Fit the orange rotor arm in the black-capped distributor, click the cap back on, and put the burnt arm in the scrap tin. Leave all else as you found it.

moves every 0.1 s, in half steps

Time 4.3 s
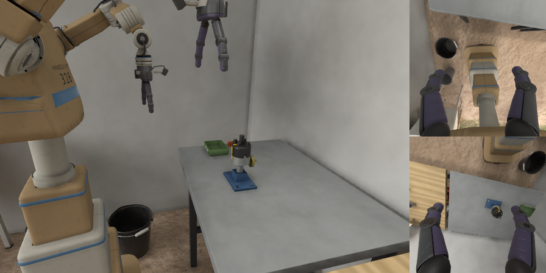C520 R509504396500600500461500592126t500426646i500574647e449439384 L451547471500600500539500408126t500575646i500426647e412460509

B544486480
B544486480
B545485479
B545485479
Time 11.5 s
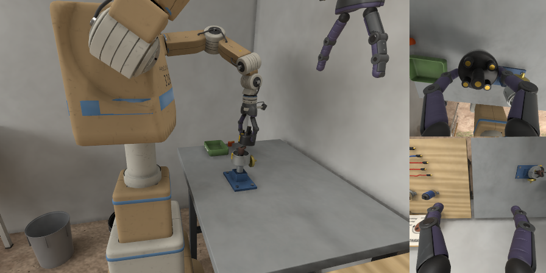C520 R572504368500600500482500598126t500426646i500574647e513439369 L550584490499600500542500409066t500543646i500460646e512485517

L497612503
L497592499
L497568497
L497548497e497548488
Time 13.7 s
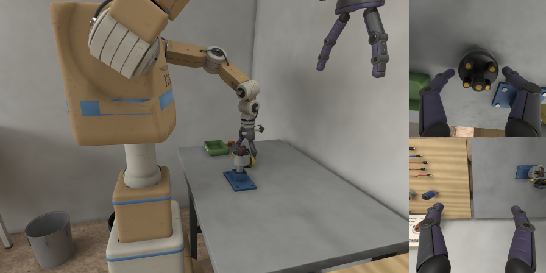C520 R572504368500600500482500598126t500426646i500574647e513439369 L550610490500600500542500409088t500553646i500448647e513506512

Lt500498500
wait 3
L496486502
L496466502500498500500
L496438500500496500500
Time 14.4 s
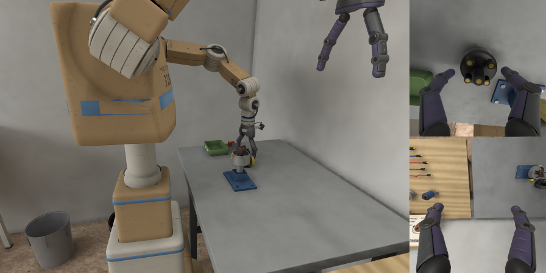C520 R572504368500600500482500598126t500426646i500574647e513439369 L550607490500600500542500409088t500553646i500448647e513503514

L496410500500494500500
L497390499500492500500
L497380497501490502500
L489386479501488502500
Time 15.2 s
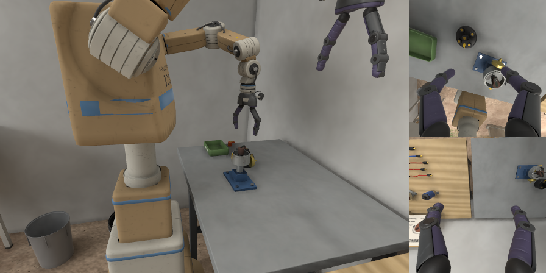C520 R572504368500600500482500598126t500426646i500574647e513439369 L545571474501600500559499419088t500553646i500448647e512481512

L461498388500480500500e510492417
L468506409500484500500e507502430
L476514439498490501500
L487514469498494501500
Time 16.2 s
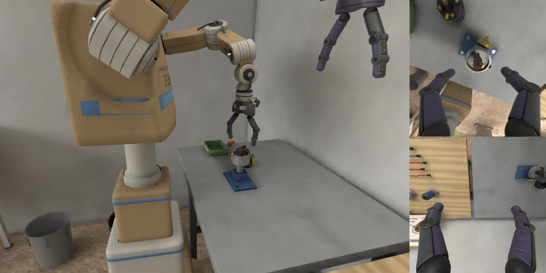C520 R572504368500600500482500598126t500426646i500574647e513439369 L538574453500600500569500427088t500553646i500448647e514482496

L497496503
hold
L497498503
hold
hold
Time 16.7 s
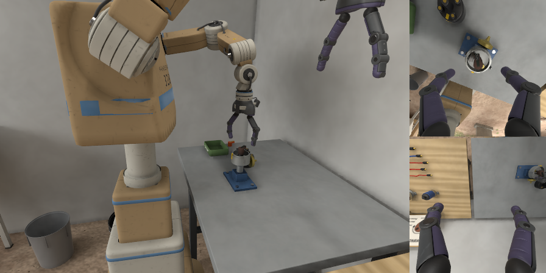C520 R572504368500600500482500598126t500426646i500574647e513439369 L538574453500600500569500427088t500553646i500448647e514482496

L496504502t500495500i500506500
L496512502t500489500i500512500
L499520503i500512500
L499524503t500492500i500512500
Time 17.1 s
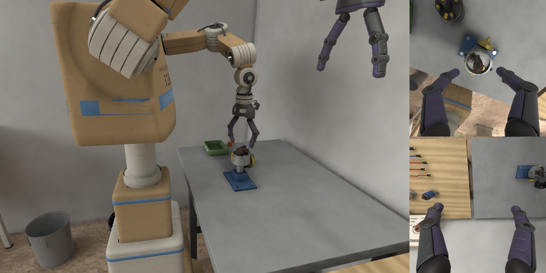C520 R572504368500600500482500598126t500426646i500574647e513439369 L538577453500600500569500427067t500543646i500458647e514484496

L496526502t500495500i500512500
L496522502t500496500i500512500
L496516502t500489500i500512500
L496512502t500488500i500512500
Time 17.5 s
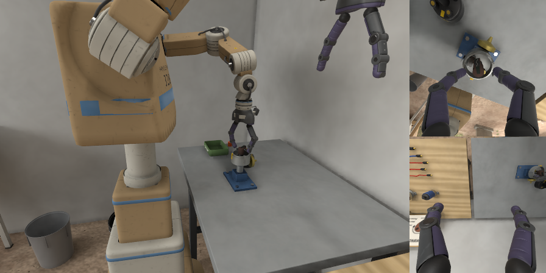C520 R572504368500600500482500598126t500426646i500574647e513439369 L538582453500600500569500427045t500534646i500472647e515487495

Lt500488500i500513500
Lt500488500i500513500
Lt500488500i500506500
hold
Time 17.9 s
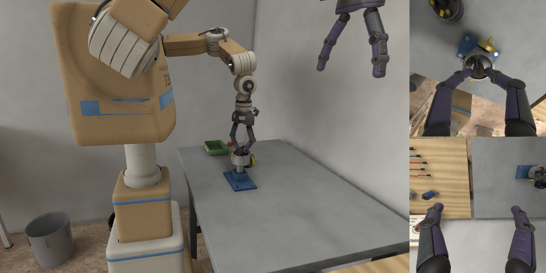C520 R572504368500600500482500598126t500426646i500574647e513439369 L538583453500600500569500427020t500520646i500483647e515488495

Lt500494497i500512495
L497496503t500485493i500529486
L497486503t500476487i500541474
L497470503t500473486i500540474
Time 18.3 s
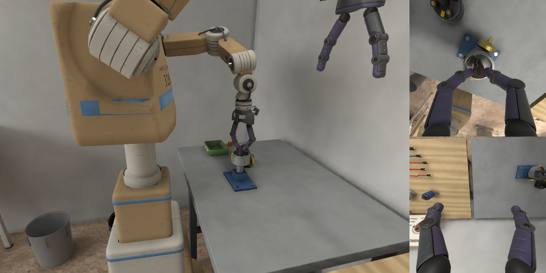C520 R572504368500600500482500598126t500426646i500574647e513439369 L538581453500600500569500427015t500519645i500487646e515487495

L499452509t500472485i500540474
L501446522500502500500
L506458560500506500500
L512476599500508500500
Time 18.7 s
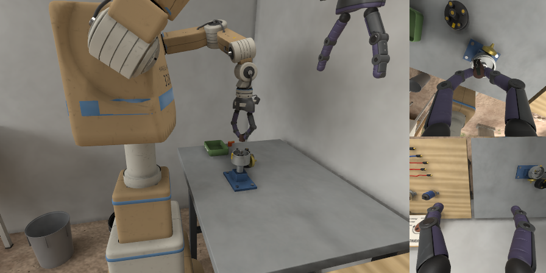C520 R572504367500600500482500598126t500426646i500574647e513439369 L540572462501600500567499425015t500518645i500486646e513481502

L515490622500510500500
L516496624501510502500
L515496622501510502500
L516496619500510500500
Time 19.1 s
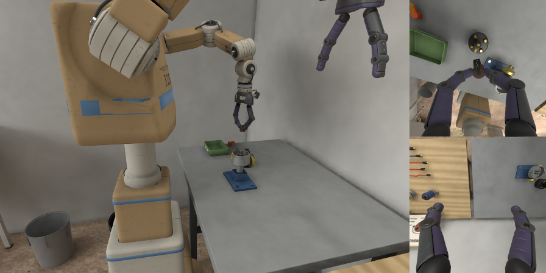C520 R572504368500600500482500598126t500426646i500574647e513439369 L544572485500600500562500421015t500518645i500486646e509478521

L515498620500510500500
L515504620502510499500
L515526611502510499500
L512552595502510499500
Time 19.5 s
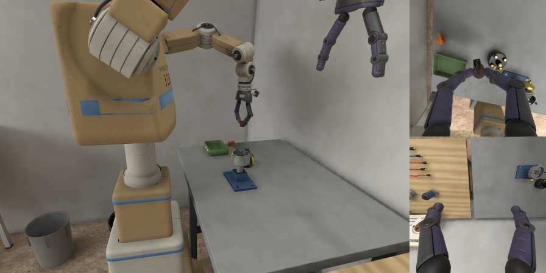C520 R572504368500600500482500598126t500426646i500574647e513439369 L548574511500600499555500417015t500518645i500486646e504480533

L509584572502510499500
L504604544502508499500e513578499
L501614517501506497500e513596490
L499612503501504497500
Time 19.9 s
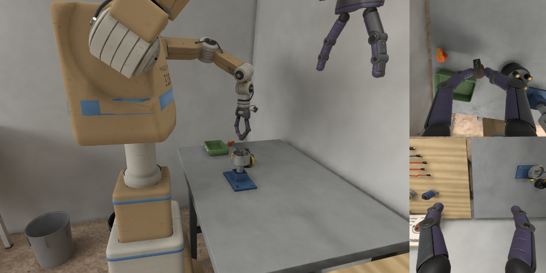C520 R572504368500600500482500598126t500426646i500574647e513439369 L549599522499600500550500413015t500518645i500486646e505495534

L497592497501504497500
L498562494
L497544497
L497526497
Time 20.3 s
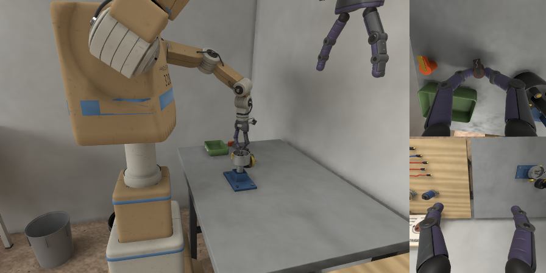C520 R572504368500600500482500598126t500426646i500574647e513439369 L549612522500600500549500413015t500518645i500486646e506507530

L497510497
L497502497
hold
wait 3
L497496499
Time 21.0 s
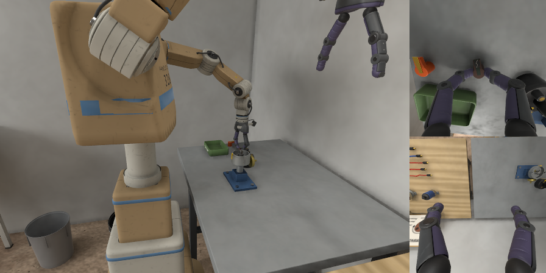C520 R572504368500600500482500598126t500426646i500574647e513439369 L549613522501600500549500413015t500518645i500486646e506508530

L498496496
hold
hold
hold
Lt500485494i500523490
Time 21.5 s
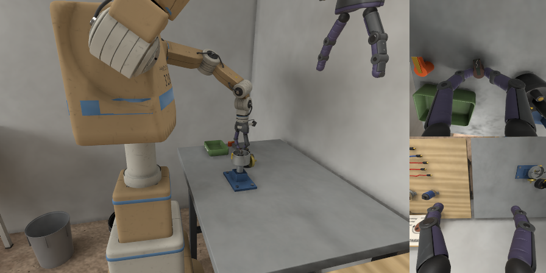C520 R572504368500600500482500598126t500426646i500574647e513439369 L550613521501600500549500413015t500518645i500486646e506508529

Lt500499500i500501500
Lt500502500i500498500
Lt500504500i500497500
Lt500511500i500487500
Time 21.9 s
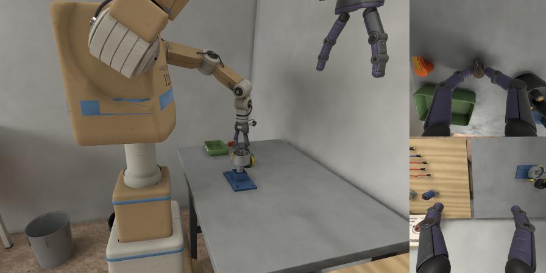C520 R572504368500600500482500598126t500426646i500574647e513439369 L550613521501600500549500413021t500521645i500483646e506508529

Lt500526500i500472499
Lt500532501i500466500
Lt500521501
Lt500509500i500486500
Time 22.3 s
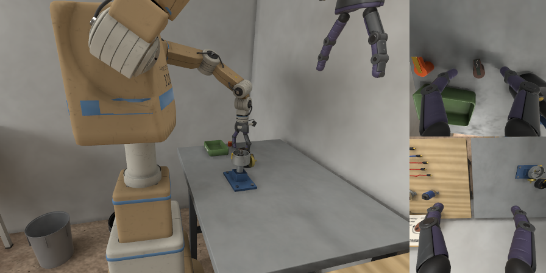C520 R572504368500600500482500598126t500426646i500574647e513439369 L550613521501600500549500413085t500552646i500450647e506508529

hold
Li500499500
hold
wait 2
L496488500
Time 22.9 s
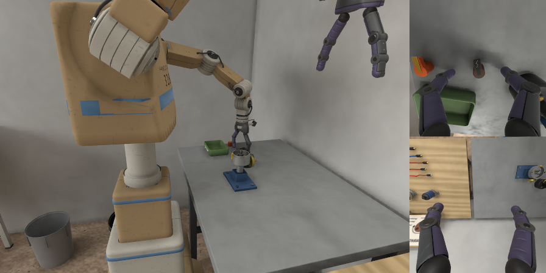C520 R572504368500600500482500598126t500426646i500574647e513439369 L549613521501600500549500413087t500552646i500448647e506508529

L496472500
L493458509500502500500
L485444526
L474452546501504502500
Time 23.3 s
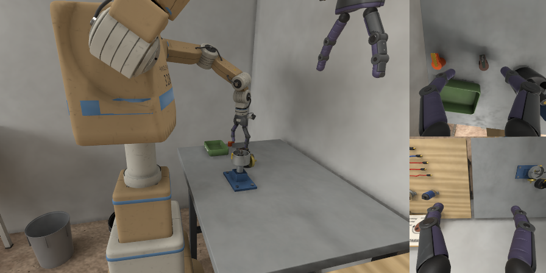C520 R572504368500600500482500598126t500426646i500574647e513439369 L548604525501600500548500412087t500552646i500448647e504502535

L468476562
L463496570498504501500e469504544
L463504570e466514543
L468504562500502500500
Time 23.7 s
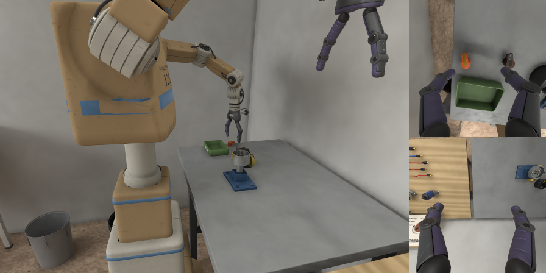C520 R572504368500600500482500598126t500426646i500574647e513439369 L541604540501600500545499411087t500552646i500448647e497500545

L476502545
L483500527
hold
L497496499
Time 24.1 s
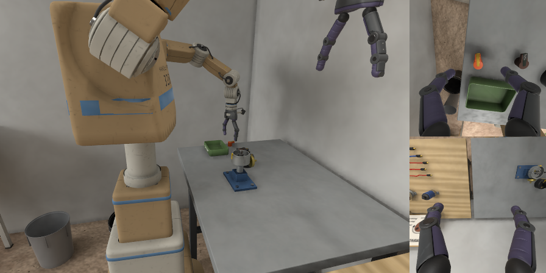C520 R572504368500600500482500598126t500426646i500574647e513439369 L538604545501600500545499411087t500552646i500448647e494501549

hold
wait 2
L497504499500502500500t500494500i500505500
L497510499t500488500i500512500
L497518499
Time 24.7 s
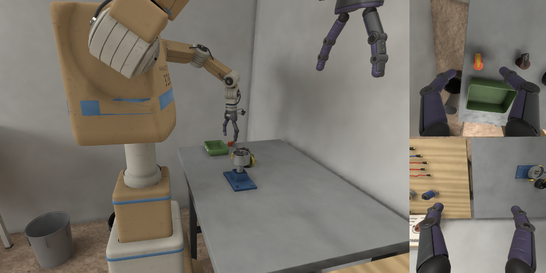C520 R572504368500600500482500598126t500426646i500574647e513439369 L538606546500600500544500410078t500547646i500452647e494501548

L499524498t500492500i500512500
L499524498t500496500i500512500
L497520497t500497500i500512500
L497516497t500489500i500512500
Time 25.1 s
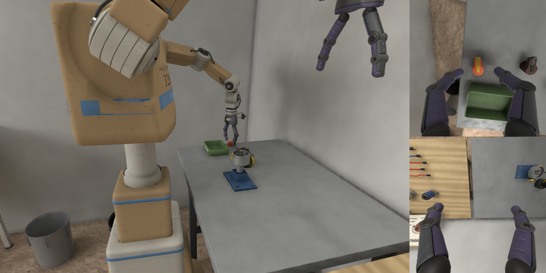C520 R572504368500600500482500598126t500426646i500574647e513439369 L539611545500600500544500410055t500539646i500467647e495505546

L497510499t500488500i500512500
L497504499t500488500i500513500
Lt500488500i500513500
Lt500488500i500506500
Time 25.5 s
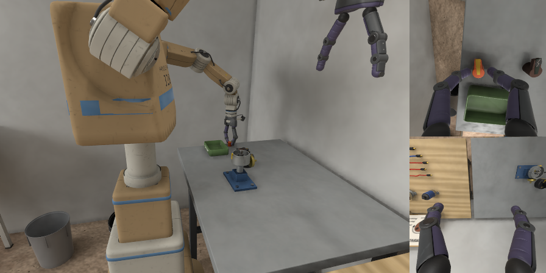C520 R572504368500600500482500598126t500426646i500574647e513439369 L538613546500600500544500410027t500525646i500481647e495507545

Lt500489500i500506500
Lt500492497i500514495
L497494499t500484492i500531484
L497484497t500478488i500539476
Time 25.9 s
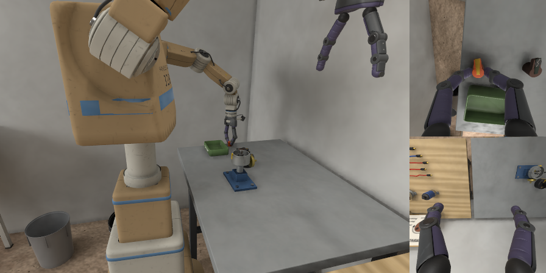C520 R572504368500600500482500598126t500426646i500574647e513439369 L538613546500600500544500410017t500519646i500485647e495507546

L498468494t500479490i500533481
L498446481500498500500t500475488i500536479
L498426464500494500500t500473486i500538477
L499408446501492502500i500539476
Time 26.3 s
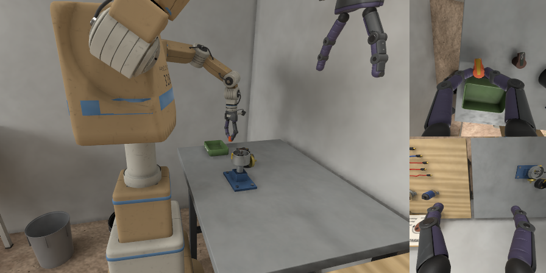C520 R572504368500600500482500598126t500426646i500574647e513439369 L539603542501600500546499411015t500518646i500486646e494500548

L497400432501490502500
L498410414501488502500
L499424400499488503500
L497444388499486503500t500473486i500540475
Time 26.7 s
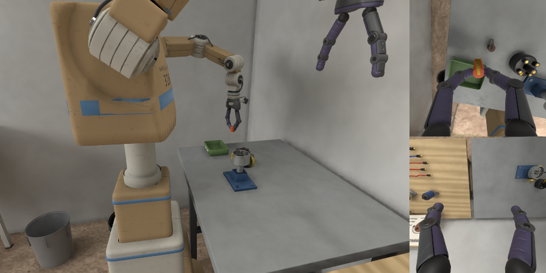C520 R572504368500600500482500598126t500426646i500574647e513439369 L539584524501600500553500415015t500518645i500486646e495490547

L497460382499486503500
L499470376500486500500e549480431
L497476377500486500500e548472420
L496476375498486501500t500475488i500537478e545478413
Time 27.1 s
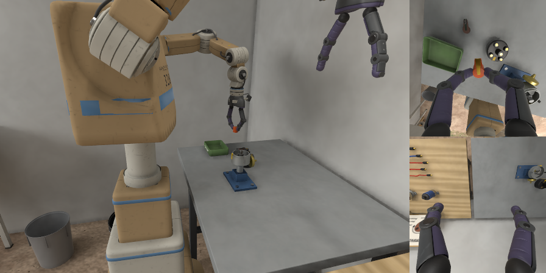C520 R572504368500600500482500598126t500426646i500574647e513439369 L538578498501600501562500421015t500518645i500486646e505485533

L497476377498486501500t500473486i500540475e539484414
L496478375498486501500t500475488i500537478e535482400
L499478381500486500500t500476489i500536480
L497480382500486500500t500482493i500528487
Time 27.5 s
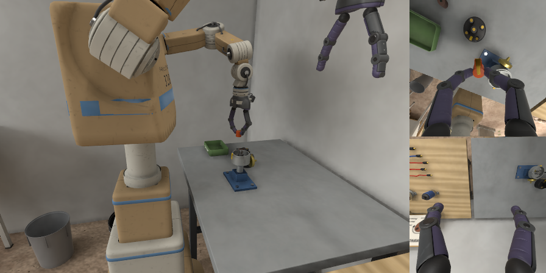C520 R572504368500600500482500598126t500426646i500574647e513439369 L538573472500600501570500428015t500518645i500486646e512481513

L496486390498488501500t500488496i500521492e514500405
L496502419497492499500i500521491e505496421
L497512453499494498500i500520491
L498510479t500485494i500522490
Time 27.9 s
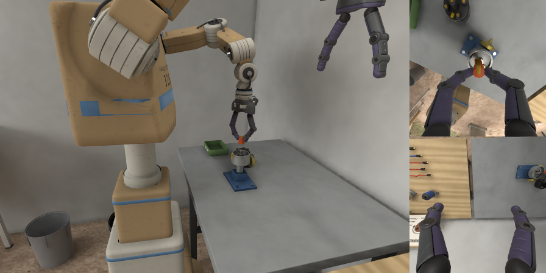C520 R572504368500600500482500598126t500426646i500574647e513439369 L538573453500600501575500434017t500519646i500486647e514480496

Lt500487495i500520491
Lt500489496i500517493
hold
hold
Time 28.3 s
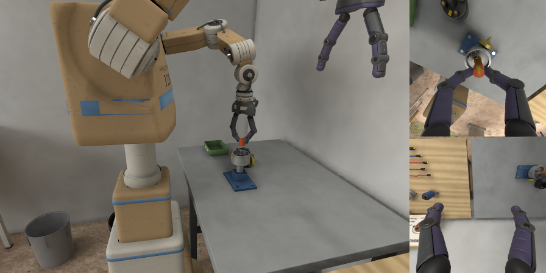C520 R572504368500600500482500598126t500426646i500574647e513439369 L538574452500600500575500434017t500519646i500486647e514481495

hold
L497498503t500490496i500516493
L496498506
hold
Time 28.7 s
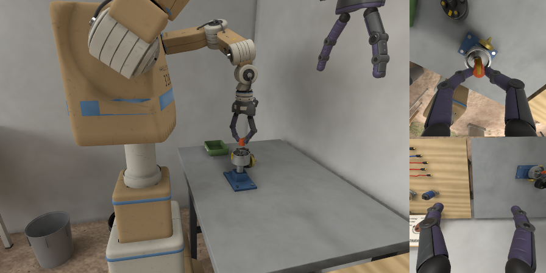C520 R572504368500600500482500598126t500426646i500574647e513439369 L538574453500600500575500434017t500519646i500486647e514481495

Lt500489496
Lt500488496i500517493
hold
L496506502500502500500
L494520502503504501500
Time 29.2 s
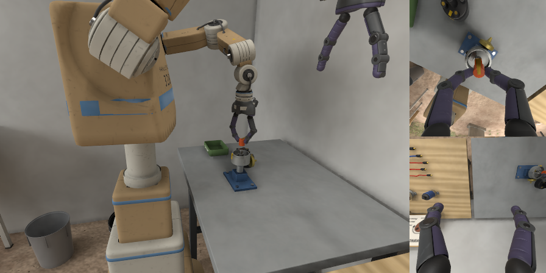C520 R572504368500600500482500598126t500426646i500574647e513439369 L538575453500600500575500433017t500520646i500486647e514482495

L495528504
L496528502
L496524502
L496518502499502498500
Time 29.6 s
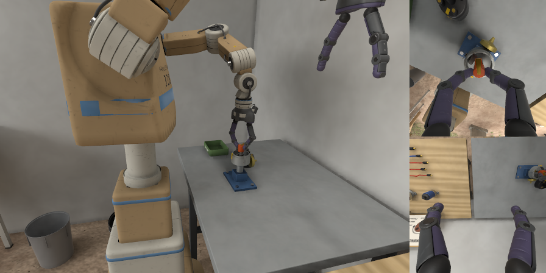C520 R572504368500600500482500598126t500426646i500574647e513439369 L538581453500600502574501432017t500520646i500486647e514486494

L497512503
hold
hold
L496498502
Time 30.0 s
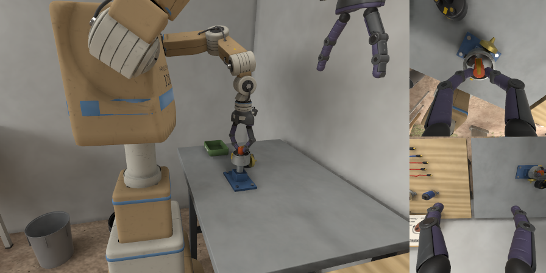C520 R572504368500600500482500598126t500426646i500574647e513439369 L538583453500600501573501432017t500520646i500486647e514487494

hold
L496500502t500494498i500509497
L497502503t500501500i500501500
Lt500502500i500498500
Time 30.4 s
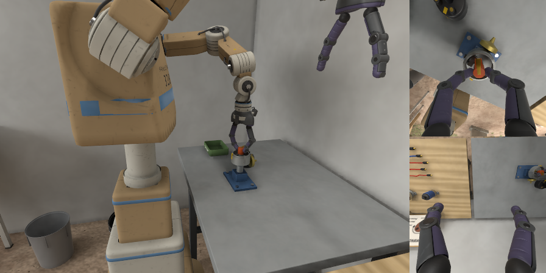C520 R572504368500600500482500598126t500426646i500574647e513439369 L538583453500600501573501432019t500521646i500485647e515487494

L498496501t500504500i500496500
L498488501t500510500i500486500
L498476501t500522499i500475499
L499458507t500530500i500467500
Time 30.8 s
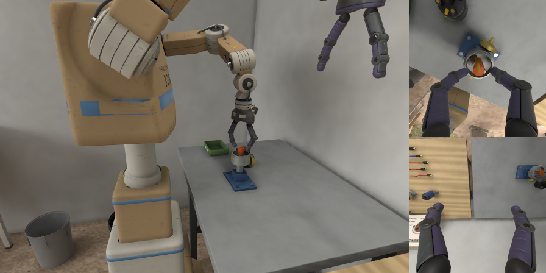C520 R572504368500600500482500598126t500426646i500574647e513439369 L538580453500600502573501432051t500537646i500469647e514486494

L500438515500502500500t500536500i500463500
L508440540500512500500t500530500i500466499
L522464577498522501500t500515500i500478499
L532486604499528503500t500508499
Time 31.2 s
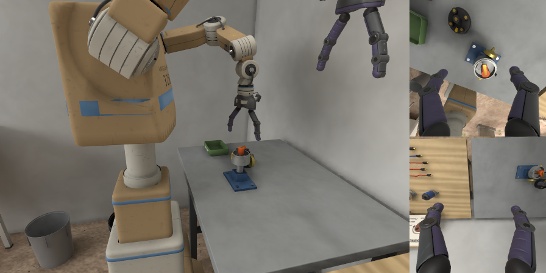C520 R572504368500600500482500598126t500426646i500574647e513439369 L542570465501600501565500424122t500570647i500431647e513478502

L536496615499532503500
L533518601500530500500
L526550585499526498500t500499500
L515574561499520498500
